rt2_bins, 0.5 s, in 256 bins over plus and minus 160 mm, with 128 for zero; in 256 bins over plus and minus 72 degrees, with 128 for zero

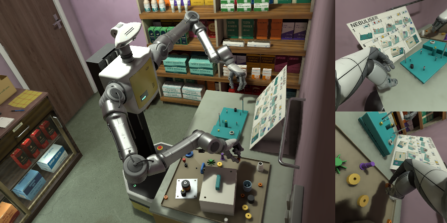R 687 -131 58, 50 -3 -87, 5 100 0, 5, tips 16 35 134, 17 65 135, 7 47 74, -11 44 65. L 524 352 108, 2 -37 -93, -97 21 -11, 32, tips 15 -27 134, 25 -74 136, 7 -75 135, -11 -43 71. Base. Camera 961 -970 1168, -46 61 -65, 87 46 -18

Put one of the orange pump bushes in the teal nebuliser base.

0 108 199 144 128 128 163 255 129 132 127 129 124 127 128 129 125 128 129 126 128 128 128 128 128 128 178 128 128 128 128 128 128 128 128 128 128 128 128 128 128 128
